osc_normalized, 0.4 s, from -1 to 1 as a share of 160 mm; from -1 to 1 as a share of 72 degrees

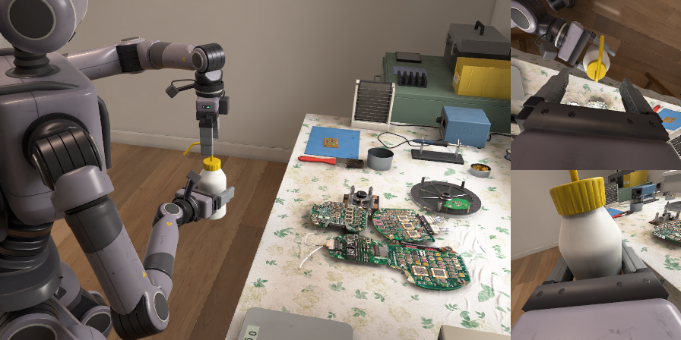R 448 -37 102, 87 48 -9, 48 -88 -1, 74. L 426 -48 247, 0 -1 -100, 60 80 0, 94. Camera -96 -1042 743, 49 74 -46, 84 -54 3

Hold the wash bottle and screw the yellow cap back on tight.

[0.061, -0.180, 0.011, 0.001, 0.000, -0.050, -0.45, -0.297, 0.235, 0.181, -0.119, -0.150, -0.001, -1.00]
